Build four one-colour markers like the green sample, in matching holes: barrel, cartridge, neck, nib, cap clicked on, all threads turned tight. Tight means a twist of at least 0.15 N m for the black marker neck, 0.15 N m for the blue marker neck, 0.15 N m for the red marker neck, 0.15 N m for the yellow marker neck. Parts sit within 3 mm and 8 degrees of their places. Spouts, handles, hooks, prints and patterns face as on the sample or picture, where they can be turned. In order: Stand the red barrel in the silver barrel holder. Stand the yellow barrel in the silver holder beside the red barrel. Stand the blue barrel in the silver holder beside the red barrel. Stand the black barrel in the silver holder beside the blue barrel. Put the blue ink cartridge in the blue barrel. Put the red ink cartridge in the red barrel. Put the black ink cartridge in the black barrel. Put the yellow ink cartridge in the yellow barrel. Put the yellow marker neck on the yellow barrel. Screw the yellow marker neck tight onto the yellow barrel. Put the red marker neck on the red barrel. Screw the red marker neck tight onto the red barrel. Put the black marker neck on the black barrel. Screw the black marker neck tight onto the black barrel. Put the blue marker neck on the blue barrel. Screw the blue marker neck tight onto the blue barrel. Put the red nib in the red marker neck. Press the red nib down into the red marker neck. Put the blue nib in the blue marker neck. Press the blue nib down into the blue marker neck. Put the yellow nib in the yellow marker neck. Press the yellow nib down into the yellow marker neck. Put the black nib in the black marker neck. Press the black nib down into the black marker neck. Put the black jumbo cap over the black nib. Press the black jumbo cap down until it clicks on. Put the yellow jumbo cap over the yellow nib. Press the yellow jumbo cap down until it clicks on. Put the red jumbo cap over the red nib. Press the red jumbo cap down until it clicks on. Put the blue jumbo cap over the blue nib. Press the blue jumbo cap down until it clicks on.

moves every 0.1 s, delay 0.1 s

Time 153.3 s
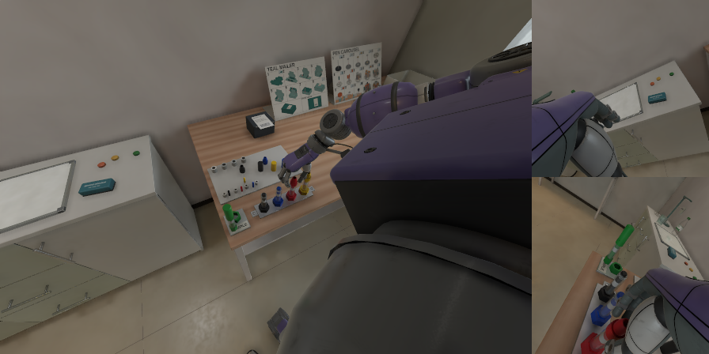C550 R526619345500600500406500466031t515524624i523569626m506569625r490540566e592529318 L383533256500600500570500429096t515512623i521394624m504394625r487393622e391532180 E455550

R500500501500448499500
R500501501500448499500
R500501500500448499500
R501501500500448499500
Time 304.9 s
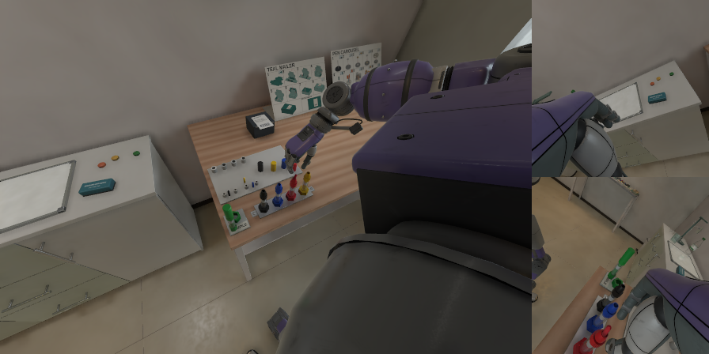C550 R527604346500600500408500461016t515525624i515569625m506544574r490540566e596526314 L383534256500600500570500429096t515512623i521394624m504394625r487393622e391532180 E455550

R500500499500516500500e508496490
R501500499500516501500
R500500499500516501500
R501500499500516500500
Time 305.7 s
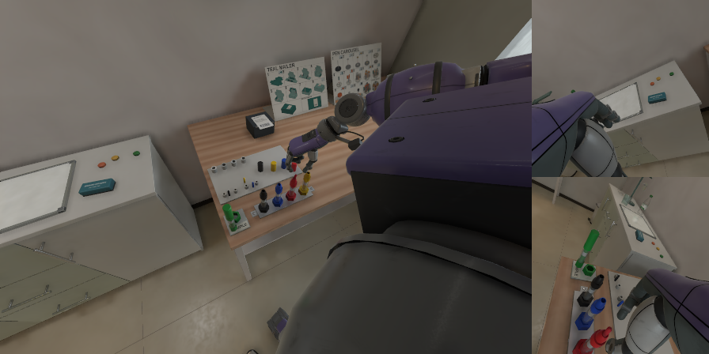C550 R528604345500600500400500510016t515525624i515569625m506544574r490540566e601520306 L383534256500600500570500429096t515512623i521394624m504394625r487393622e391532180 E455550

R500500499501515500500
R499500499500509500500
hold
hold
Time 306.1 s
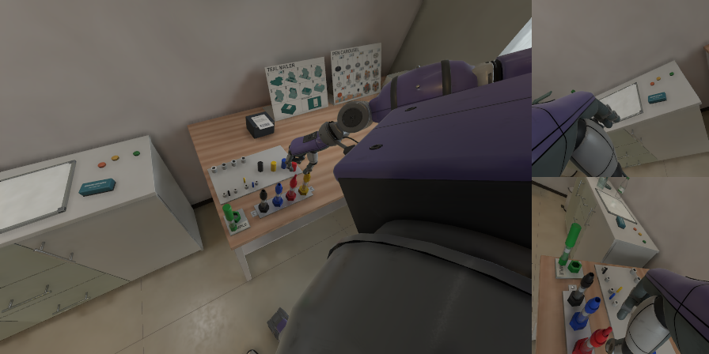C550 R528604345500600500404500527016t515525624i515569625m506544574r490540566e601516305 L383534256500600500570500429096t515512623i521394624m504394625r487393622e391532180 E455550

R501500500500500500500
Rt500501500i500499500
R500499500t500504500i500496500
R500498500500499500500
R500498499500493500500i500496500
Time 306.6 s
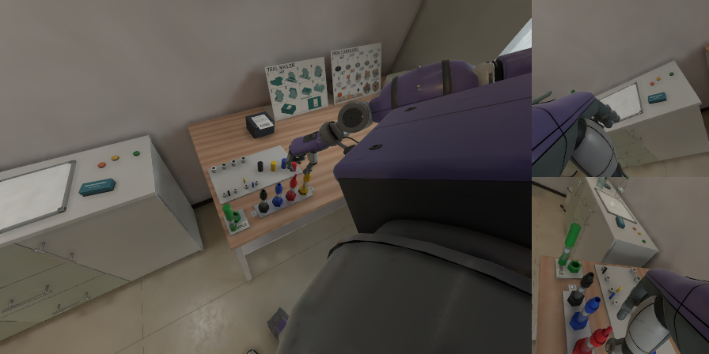C550 R528604345500600500404500527015t515526624i515568625m506544574r490540566e601516304 L383534256500600500570500429096t515512623i521394624m504394625r487393622e391532180 E455550

R500499498500486500500t500503500i500496500
R500500498500482500500t500503500i500496500
R500501498500482500500i500496500
R500500498500482500500t500503500i500496500
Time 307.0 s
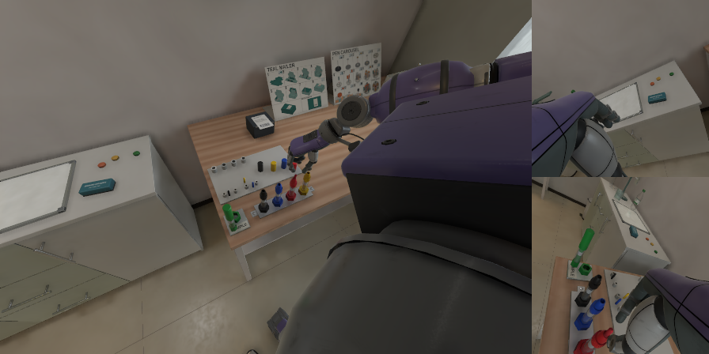C550 R528604344500600500400500509008t515530624i515563625m506544574r490540566e602519305 L383534256500600500570500429096t515512623i521394624m504394625r487393622e391532180 E455550

R500500498499482500500t500503500i501496500
R500500498500483500500t500503500i501496500
R500500498500483500500t500503500i501496500
R500500497500482500500t500503500i500496500
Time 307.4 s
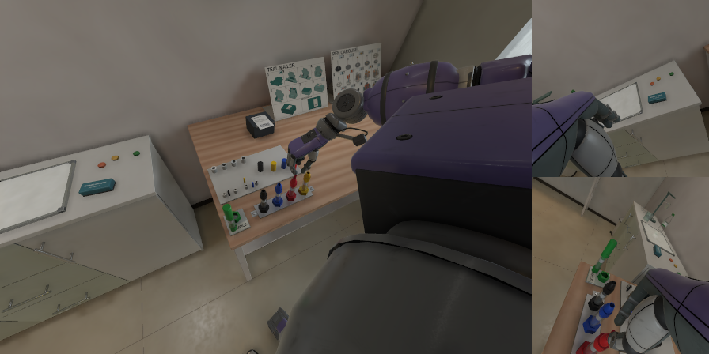C550 R528604343500600500402500482002t515534624i516559626m506544574r490540566e600522308 L383534256500600500570500429096t515512623i521394624m504394625r487393622e391532180 E455550

R500500498500482500500t500503500i500496500
R500500498500482500500t499503500i500495500
R500500498500483499500t499503501i500495500
R500500498500490499500t500504500
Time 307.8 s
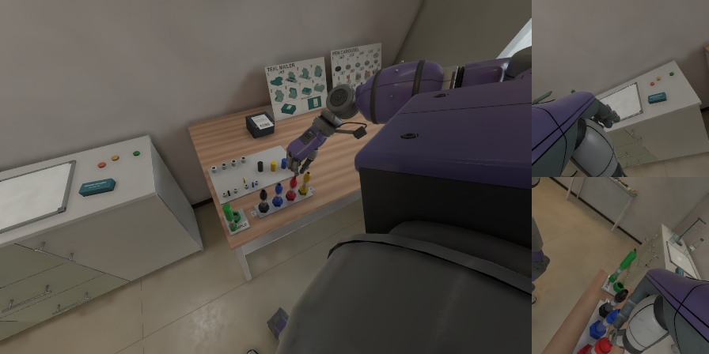C550 R528604342499600500410500456000t515537624i516554626m506544574r490540566e597525312 L383534256500600500570500429096t515512623i521394624m504394625r487393622e391532180 E455550

Rt500504500
R500500500t501503499i501496499
Rt501507497i502492497m500500498r500500498
R500502500t501505498i501494498m500500497r500500497
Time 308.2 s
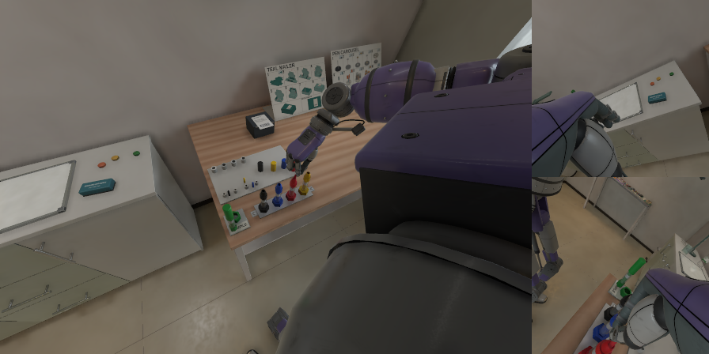C550 R528604342500600500414500448000t515540625i517552626m506544574r490540566e596526313 L383534256500600500570500429096t515512623i521394624m504394625r487393622e391532180 E455550

R500509500m500500497r500500497
R500516500m500500497r500500497
R500516501m500500497r500501498
R499511502m500500497r500501498
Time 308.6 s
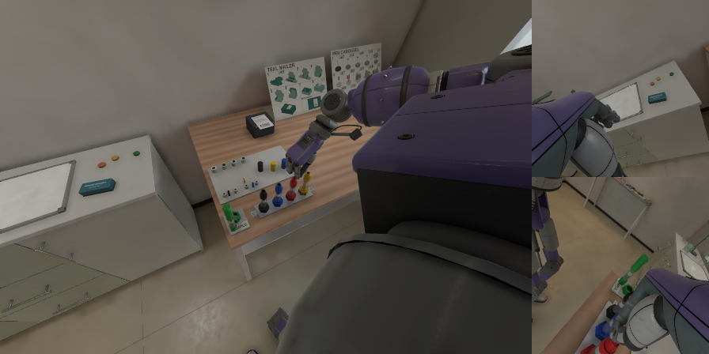C550 R528607342500600500414500448000t515540624i517551625m506544571r490540563e595527314 L383534256500600500570500429096t515512623i521394624m504394625r487393622e391532180 E455550

R498506503t500504499i501496499
R497502505
R497500505
R497499505
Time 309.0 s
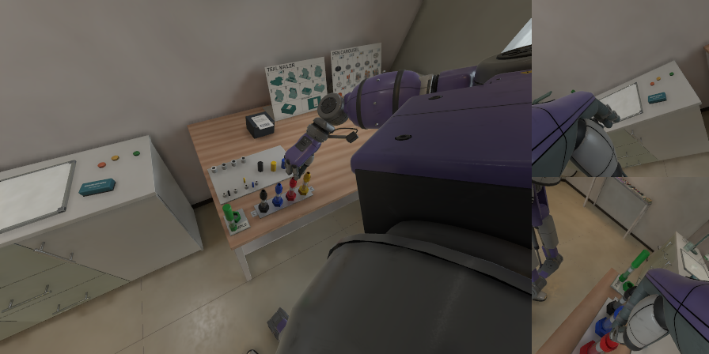C550 R527611344500600500414500448000t515540624i517551626m506544568r490541561e594528316 L383534256500600500570500429096t515512623i521394624m504394625r487393622e391532180 E455550

R497499504
R498500503t501508497i501492497r500500499
Rt501506498i501494498m500500498r500501498
R500499500t500505499i500495499m500500499
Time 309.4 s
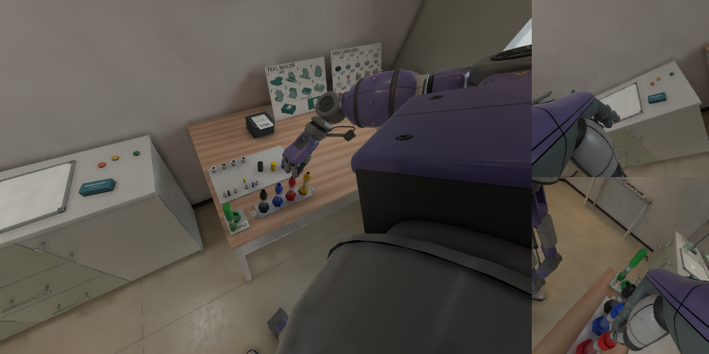C550 R526611345500600500414500448000t515540624i517550625m506544568r490541561e593529317 L383534256500600500570500429096t515512623i521394624m504394625r487393622e391532180 E455550

R502498496r499500500
R504496493m500500501r500499501
R504487495t501505499i501498499
R502480497i500499500m500500503r500499502
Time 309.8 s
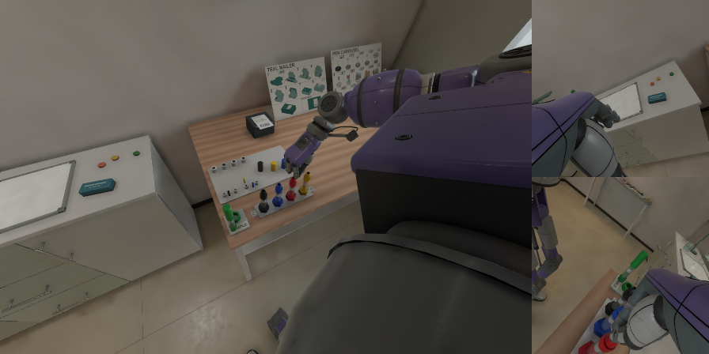C550 R527610343500600500414500448000t514539625i517550625m506544567r490541560e594528316 L383534256500600500570500429096t515512623i521394624m504394625r487393622e391532180 E455550

R501486499m500500503r500500503
R500495500499500500500t501504499i500501500m500500504r500500504
Rt501508498i501495498
Rt501509498i501494498m499500500r500500499
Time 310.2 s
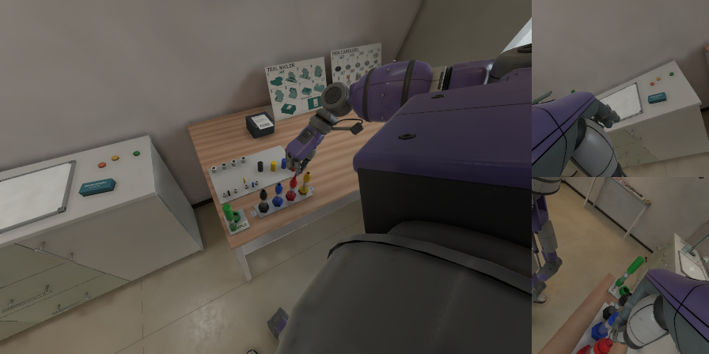C550 R527604343500600500414500448000t515539625i517551625m506543571r490541563e596526314 L383534256500600500570500429096t515512623i521394624m504394625r487393622e391532180 E455550

Rt501503499i500501500m500500499r500500499
Rm500500501r500500501
Rt501503499
Rt500502499i499502500m500500502
Rt500497500i499508502r500499501
R500499500t500490499i498516501m500500501r500499501
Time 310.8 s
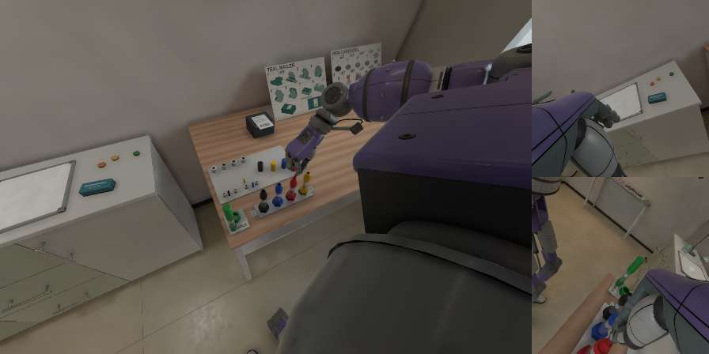C550 R527604343500600500414500448000t515538625i517550625m506543573r490541565e596526314 L383534256500600500570500429096t515512623i521394624m504394625r487393622e391532180 E455550

R500498500t500487499i498519500m500500501
R500499502t501490500i499513499m500500501r500500501
R500501506
R500502509
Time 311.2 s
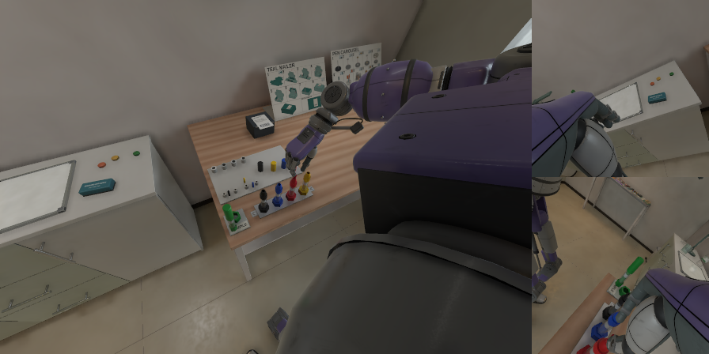C550 R527603343500600500414500448011t514529624i515565626m506544574r490540565e596526314 L383534256500600500570500429096t515512623i521394624m504394625r487393622e391532180 E455550

R500502509
R500501506
hold
hold
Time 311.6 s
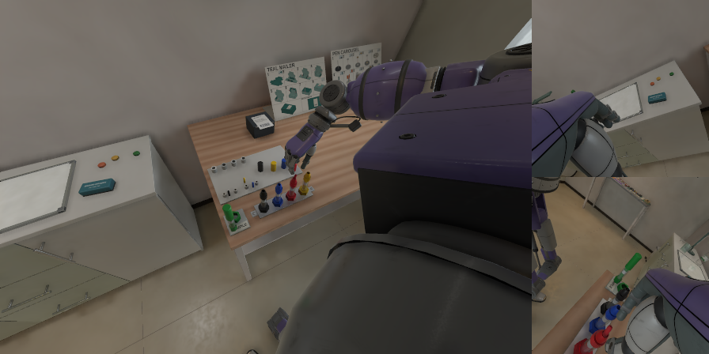C550 R527604347500600500414500448016t515525625i515568626m506544574r490540566e594527316 L383534256500600500570500429096t515512623i521394624m504394625r487393622e391532180 E455550

R500500499500507500500
R500501499500514500500
R501500499500516500500e509496489
R501500499500516500500
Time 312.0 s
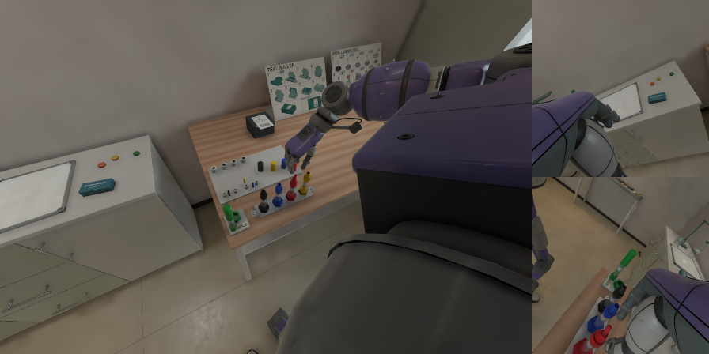C550 R527604346500600500409500458016t515525625i515568626m506544574r490540566e596526314 L383534256500600500570500429096t515512623i521394624m504394625r487393622e391532180 E455550

R500500499500516500500
R500499499501516501500
R500500498500515500500
R500500499500515500500
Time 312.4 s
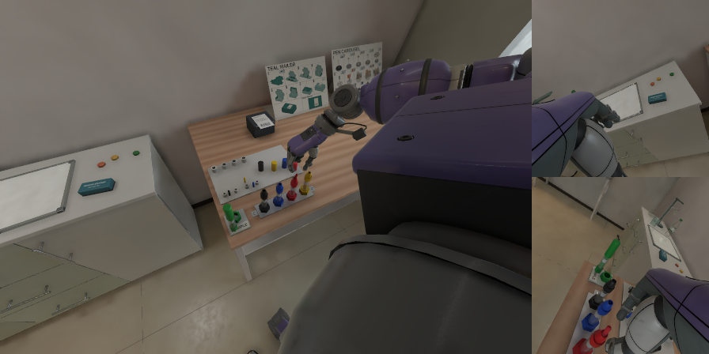C550 R528603346500600500402500478016t515525625i515568626m506544574r490540566e599523309 L384532255500600500570500429096t515512623i521394624m504394625r487393622e391532180 E455550

R500500500500516500500
R500500499500516500500
R501500498500516500500
R501500498500517500500e504492493
